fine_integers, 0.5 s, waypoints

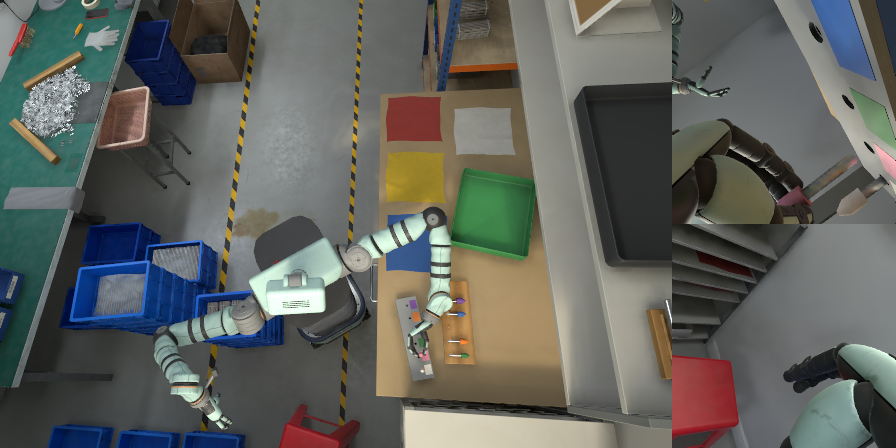R 379 -424 197, 0 0 -100, 100 0 0, 81, tips 13 -10 103, 18 89 104, 3 90 105. L 540 249 97, 90 -37 -23, 38 92 -1, 11, tips 12 -27 105, 17 -50 106, 3 -51 105. Base. Camera 565 115 1592, -38 7 -92, 47 87 -13
37851,-42356,19692,-22208,-22190,9,8060,1259,-1033,10330,1784,8897,10429,338,8961,10529,53992,24865,9704,3416,17773,-2921,1096,1244,-2680,10454,1730,-4987,10555,335,-5086,10488,0,0,0

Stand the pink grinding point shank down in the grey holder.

37843,-42349,19699,-22208,-22191,-4,8060,1258,-1031,10331,1784,8896,10429,337,8961,10529,54204,24525,9521,3659,17538,-2914,0,1373,-4081,10030,1753,-4056,10237,360,-4754,10413,34,3,-1
